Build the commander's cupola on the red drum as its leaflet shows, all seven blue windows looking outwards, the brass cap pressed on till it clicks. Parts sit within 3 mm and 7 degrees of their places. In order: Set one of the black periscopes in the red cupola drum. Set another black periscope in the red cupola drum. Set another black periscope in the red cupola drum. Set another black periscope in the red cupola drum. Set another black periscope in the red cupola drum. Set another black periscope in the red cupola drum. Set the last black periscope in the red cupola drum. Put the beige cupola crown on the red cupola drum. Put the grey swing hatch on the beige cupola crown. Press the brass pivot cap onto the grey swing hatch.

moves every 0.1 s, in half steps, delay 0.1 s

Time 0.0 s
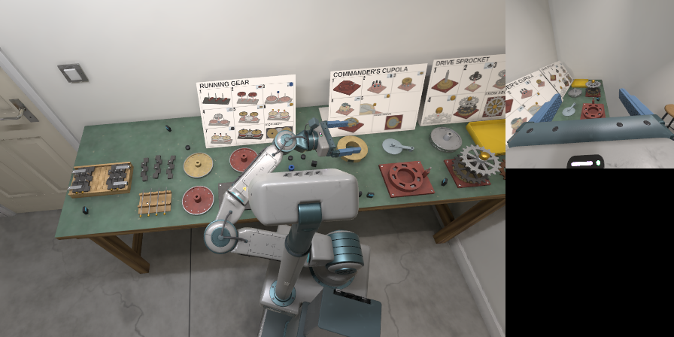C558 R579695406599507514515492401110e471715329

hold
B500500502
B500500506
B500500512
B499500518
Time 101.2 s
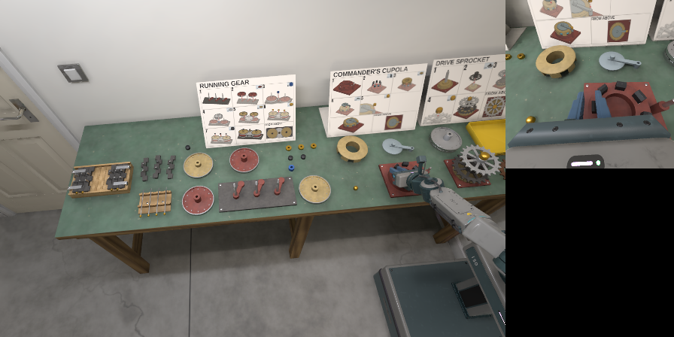C558 R638761415486565575598500519020e653674298

R461498523487466496500
R460502522485468495500
R460500522483470494500
R459496523485470493500e546466589
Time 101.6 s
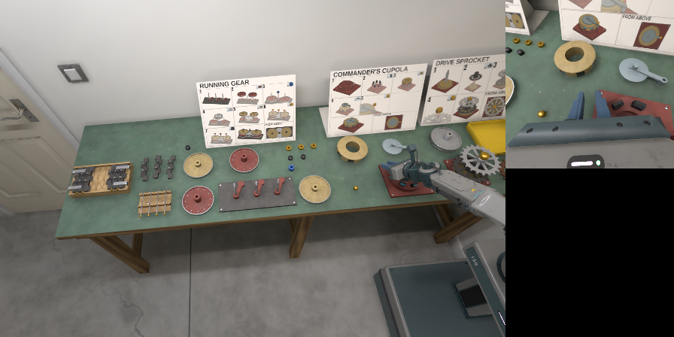C558 R629760420471572563591500542020e660664314

R457494525483472491500e513498560
R456500523482472487500e478526538
R459506523479474484500
R460508525478478483500
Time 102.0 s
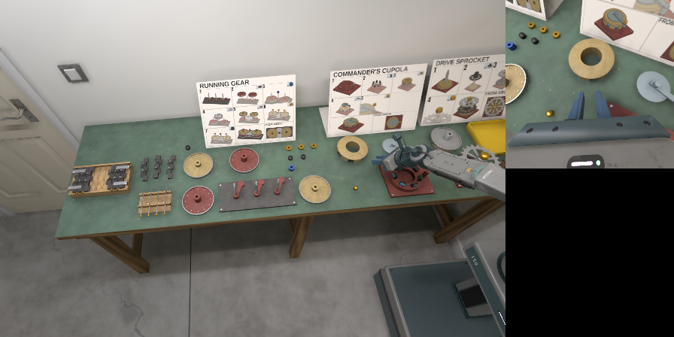C558 R620760425465582546580500560020e663663329

R460506528479480481500
R460506528481482480500
R463508525481484480500
R466508522481486480500
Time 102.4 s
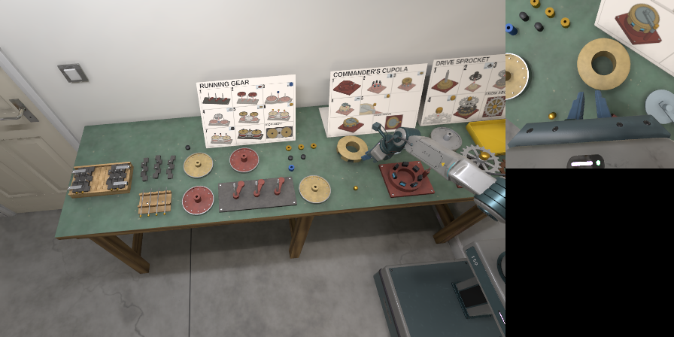C558 R611761431472592527570500572020e654675337

R471506519483490483500
R480504514489494488500
R490502507494496494500
hold
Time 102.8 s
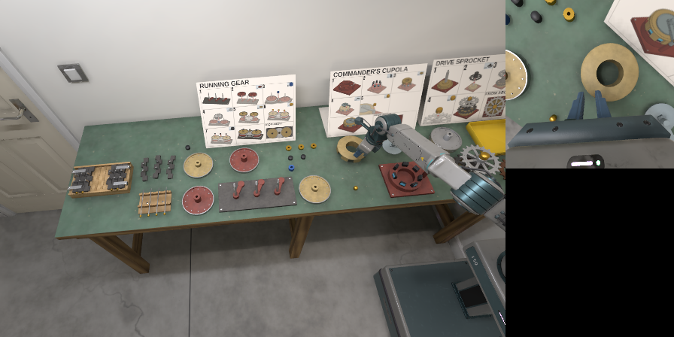C558 R605763436483598514564500577020e651688348

hold
R499500499
hold
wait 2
R488512511500500500537
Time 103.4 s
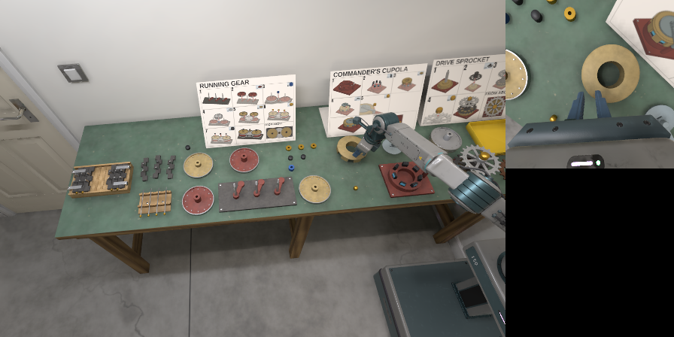C558 R604763436484598513563500577020e651689349

R474526522
R470536526
R475536524
R484534515
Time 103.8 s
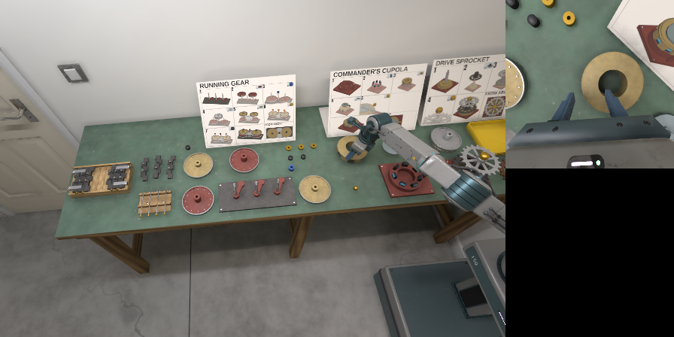C558 R600768439484598513563500577057e650695354

R489536508
R494534503
R500530500
R501518501
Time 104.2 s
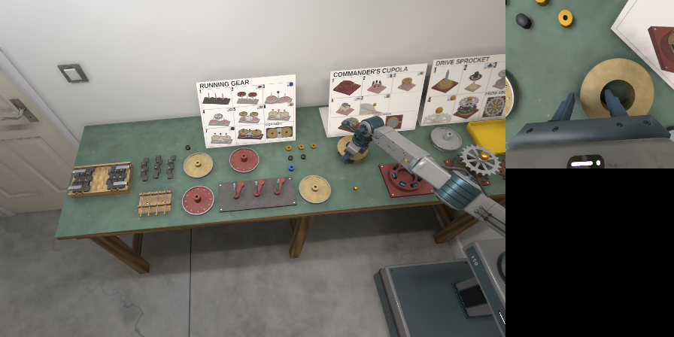C558 R597775442484598513563500577057e649702358

R500506500
hold
hold
hold
R500500500500500500460
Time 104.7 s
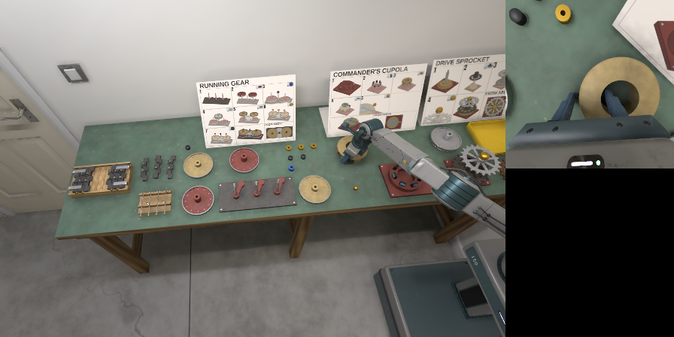C558 R597778442484598513563500577057e649703358

R500500500500500500460
R500500500500500500460
R500500500500500500490
R500500500500500500490
R500500500500500500490
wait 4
R500478500
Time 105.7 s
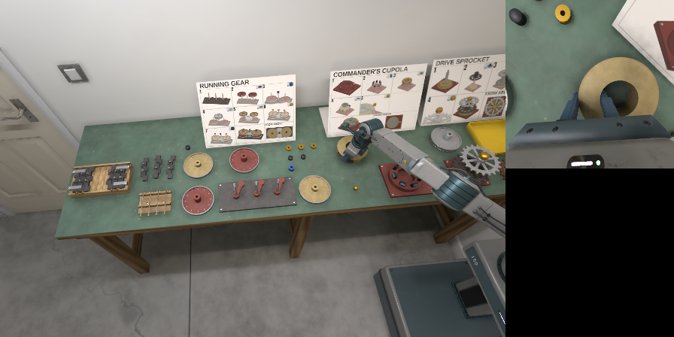C558 R598778442484598513563500577038e649703358

R503456497501500499500
R524440485503504500500
R545436465503510500500
R562446452501514499500
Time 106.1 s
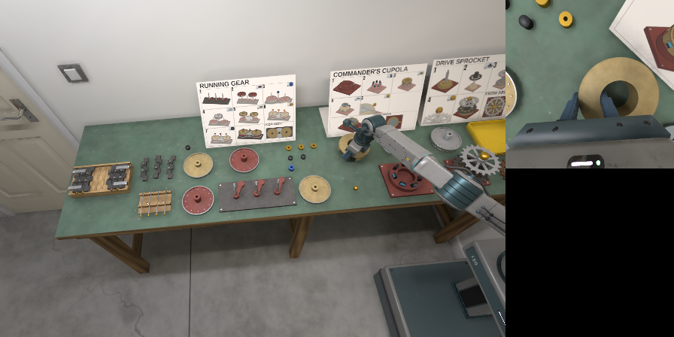C558 R599771440484598513564501577038e649698355

R572460445503516497500
R578472442501516499500
R580474442500516497500
R580476442500516497500
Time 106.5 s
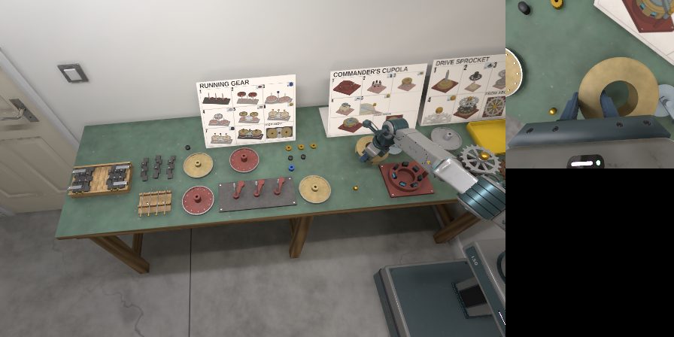C558 R614762429485598515573501569038e652680340

R579480441500516497500
R580484439501518499500
R578488442501518499500
R569498448500514497500
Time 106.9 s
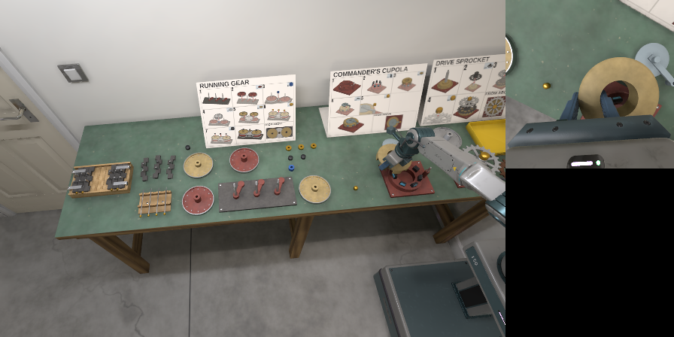C558 R631759416487598517581501559038e658668327

R557510459500512497500
R534524475
R514528492
R503520500
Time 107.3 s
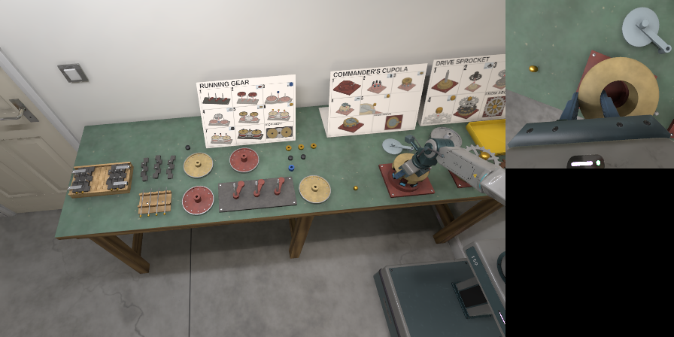C558 R643761407488598517586501552038e663662320

hold
hold
R501494499503502497500
hold
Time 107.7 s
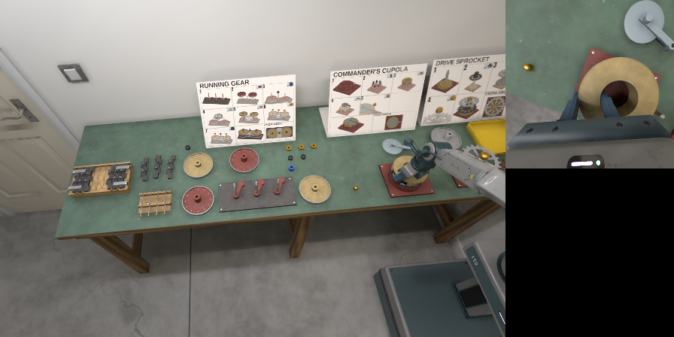C558 R643764407489598517586501552038e662663321

hold
hold
hold
R503498500500500497500
R504500499
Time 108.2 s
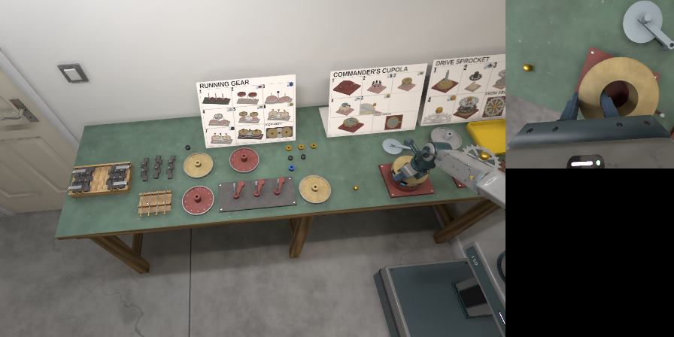C558 R643764407490598518586500551038e661663320

R503502500499500499500
R501502499
R503502500
R501504499
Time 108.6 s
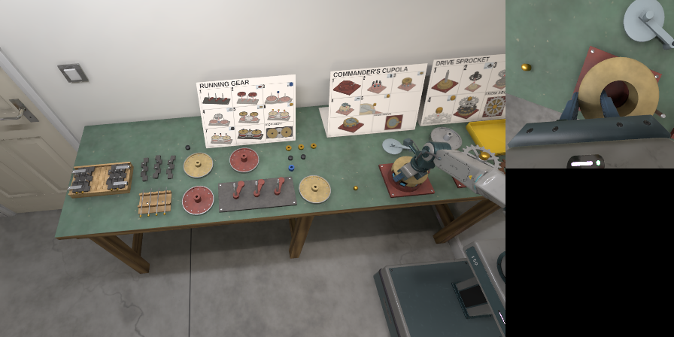C558 R643765407490598517586500551038e661664321

R500506500
R500506500
R501506501
R501504499
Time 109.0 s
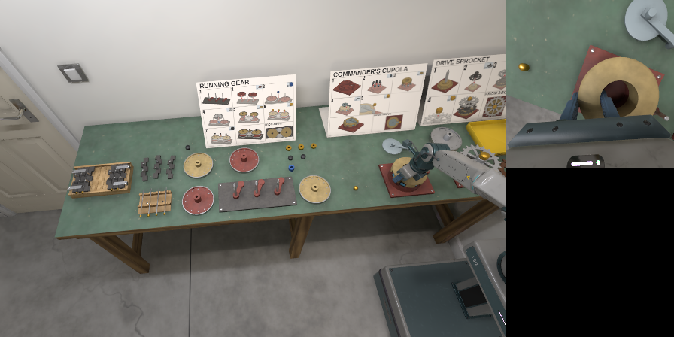C558 R643767407490598517586500551038e661664322

R501502499
hold
hold
hold
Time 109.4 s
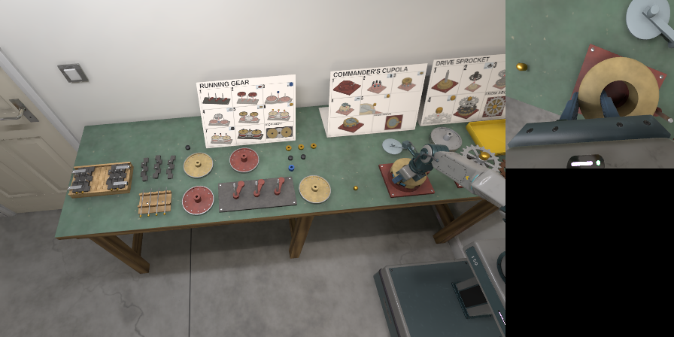C558 R644768407490598517586500551038e660665322

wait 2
R500500500503500497500
R500502500
R501502499
R503500500
R503500500
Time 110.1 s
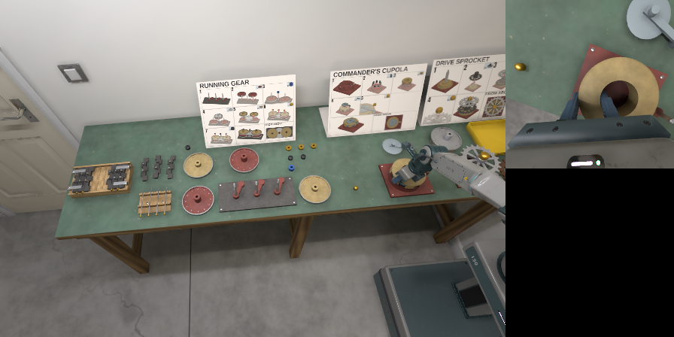C558 R643769407491598517586499551038e660665322

R500502500
R500502500
R500502500
R503502500
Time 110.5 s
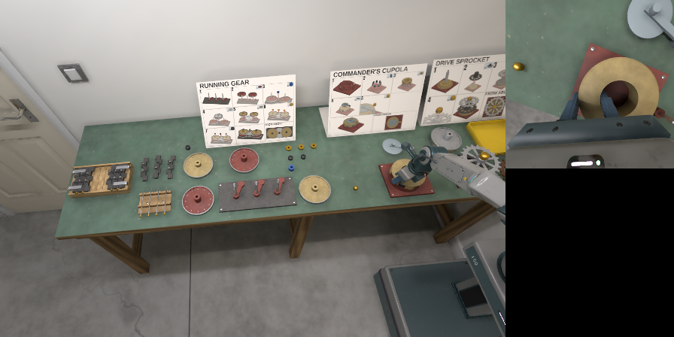C558 R643770407491598517586499551038e659666322

R503500500
hold
hold
R500496500501500499500
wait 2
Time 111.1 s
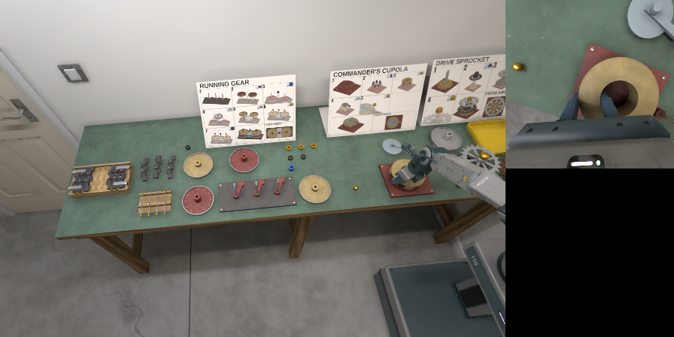C558 R643771407490598518586500551038e659665323

hold
R500500500500500500513
hold
hold
hold
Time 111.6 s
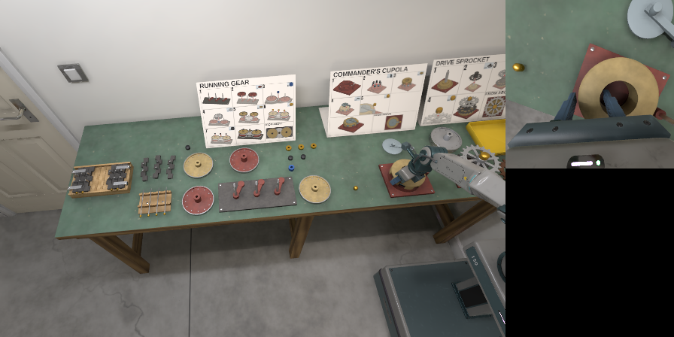C558 R643771407490598518586500551051e659665323

hold
hold
R501478499499500499500
R501454504500500500500
R502446537507494504500
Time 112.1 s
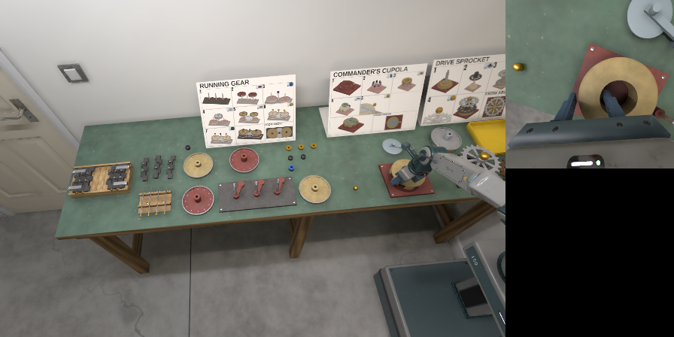C558 R644769407490598517586499551051e660665322

R504454571515484510500
R510472594520480515500
R512490596522478517500
R517500589524476519500
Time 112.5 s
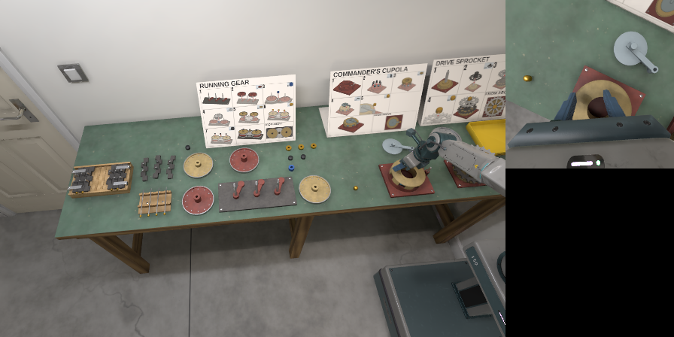C558 R644759420482595525581500559051e665661329

R525502578522476520500
R536502566521476522500
R541504555521476522500
R546508542519476523500e551498562
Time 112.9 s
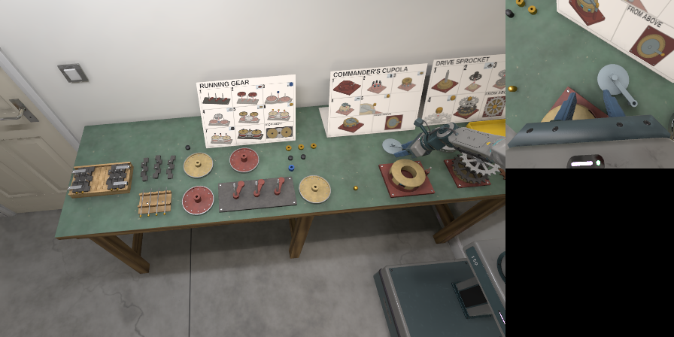C558 R650760438463586535569500573051e677657346

R552510531518476524500
R555510522517478523500
R555508514515478522500
R548506507512482519500
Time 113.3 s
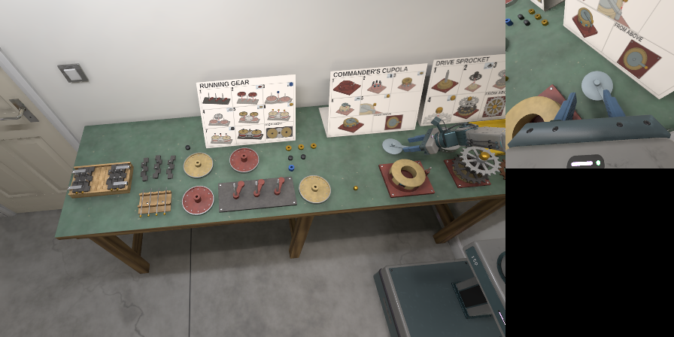C558 R661762445443573538555500583051e687658359

R534506503508488514500
R517504500504494507500
hold
hold
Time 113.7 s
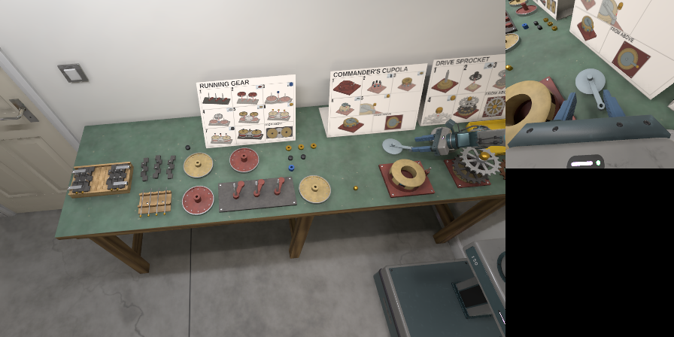C558 R668763446432564536547500588051e692661366

hold
hold
R481506510500498500477
R460512522
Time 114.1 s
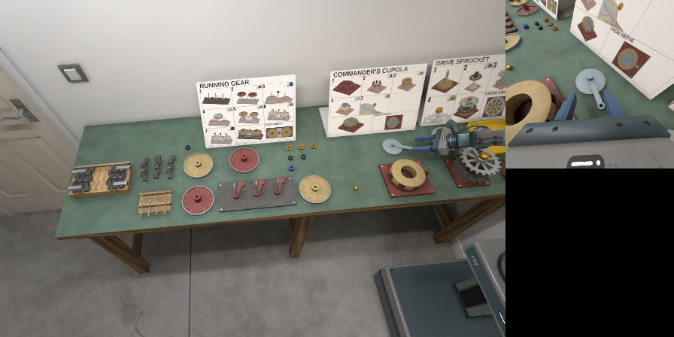C558 R668763446432564536547500588051e692661366

R444518531
R440520533501500501500
R449520527
R461522520501498501500
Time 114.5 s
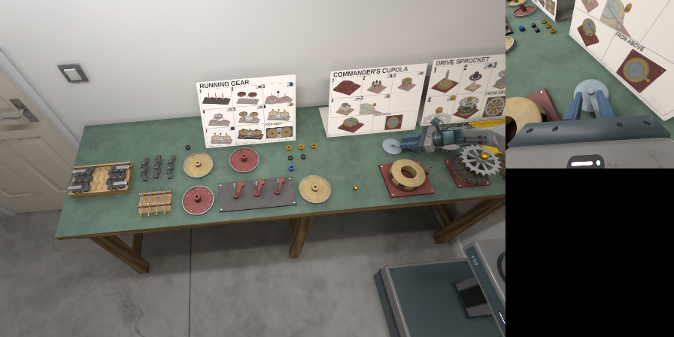C558 R656767453431563536546500589028e686667370

R474526514
R486528508
R494518503
hold
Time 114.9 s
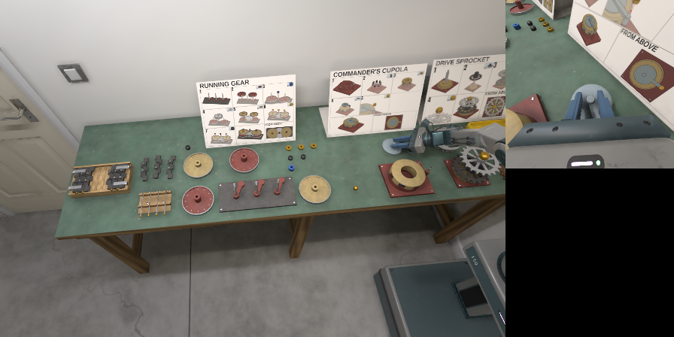C558 R651773456431563535545500589028e683672373

R500500500
hold
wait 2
R501500499500500500472
hold
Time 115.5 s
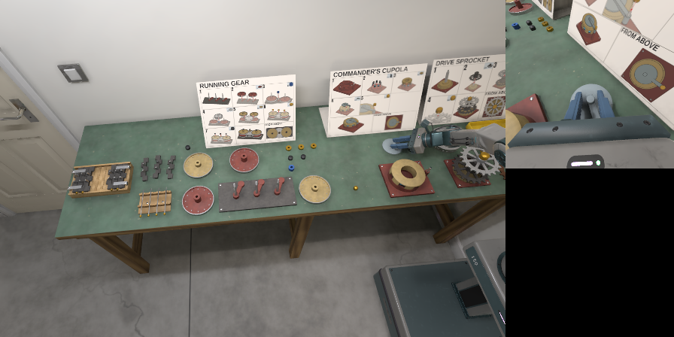C558 R651773456431563535545500589028e683673373

hold
hold
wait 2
R500476500
R499452499
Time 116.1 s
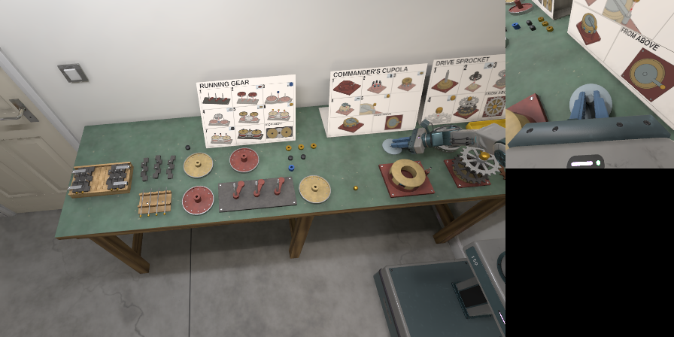C558 R651772455431563535545500589015e683673373

R500428492
R500418480500496500500
R502424453499488499500
R503440425499482499500
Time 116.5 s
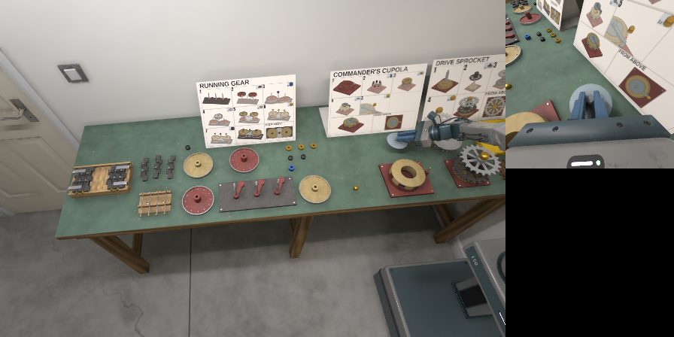C558 R651757452430563534543500590015e686664366

R502456407499478501500
R501466400499476501500
R502472398499476499500
R502478398499476499500
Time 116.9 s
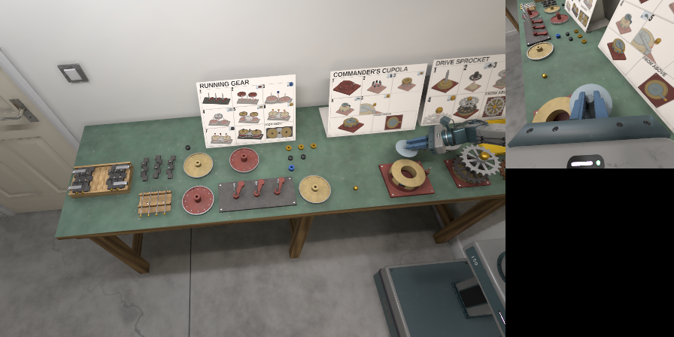C558 R652747432426563522528500596015e693653355

R502490407500478500500
R503504422500480500500
R501520452
R500532480499494499500
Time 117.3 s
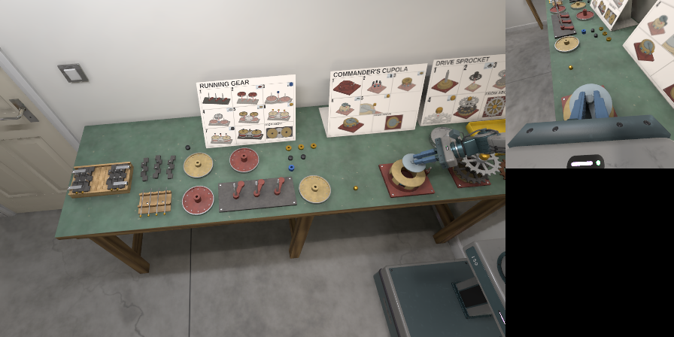C558 R652746414423563511514500599015e699646345

R500524497
R500508500
hold
hold
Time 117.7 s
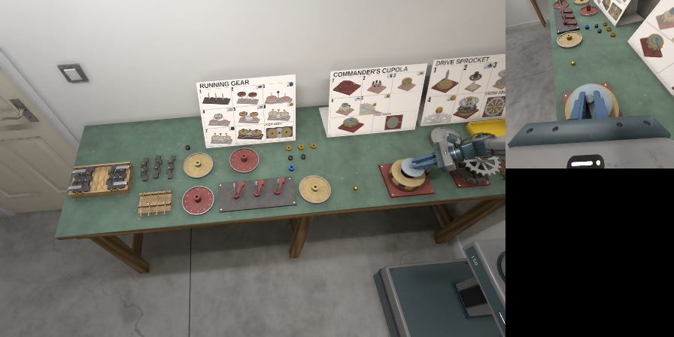C558 R653750412424564509512500599015e697648347

R499500501
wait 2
R500500500
R499504501501502499500
R499508501501506499500
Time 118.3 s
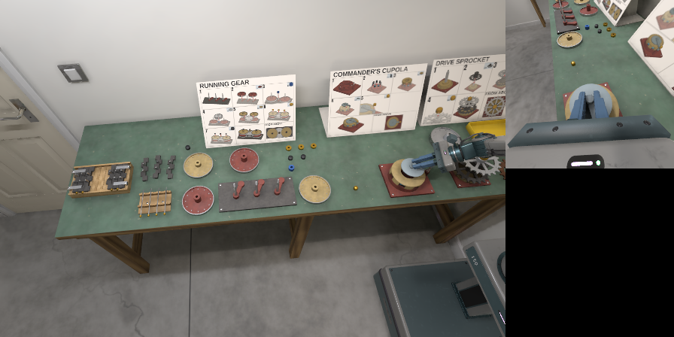C558 R652750413424564509512500599015e697648347

R497508500
R500506500
R500506500
R500506500
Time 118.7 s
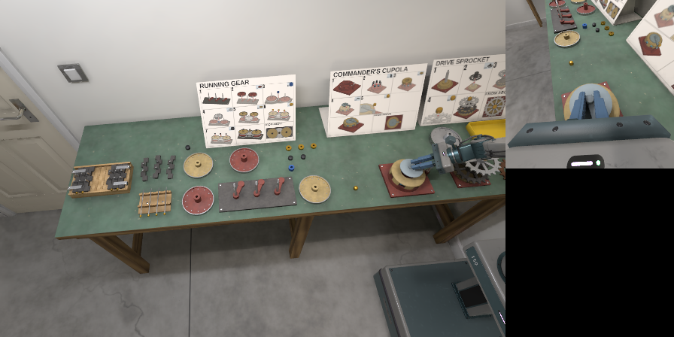C558 R652752413424564512515499599015e697648347

R500506500
R500508500
hold
hold
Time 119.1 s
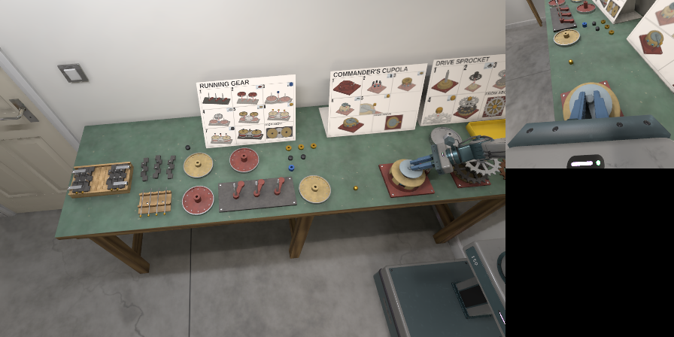C558 R652753413425565512515499599015e696649348

hold
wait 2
R503500500501500501500
R503502500503500506500
R501504499501500507500
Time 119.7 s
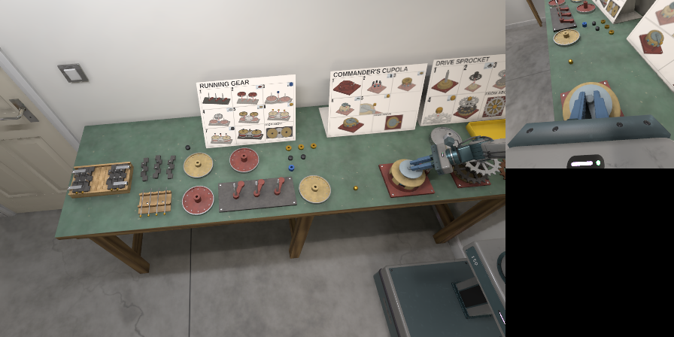C558 R652754413424564512515499599015e696649348

R501504499501500507500
R501506499501498504500
R500510500
R500510500
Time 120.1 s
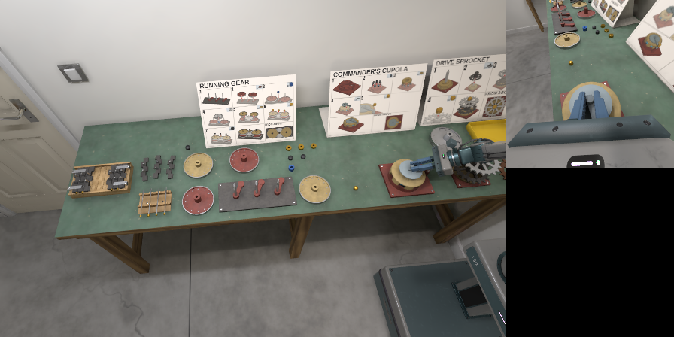C558 R652755413421560513515499599015e695650351

R500510500
R500508500
R500506500
R500506500
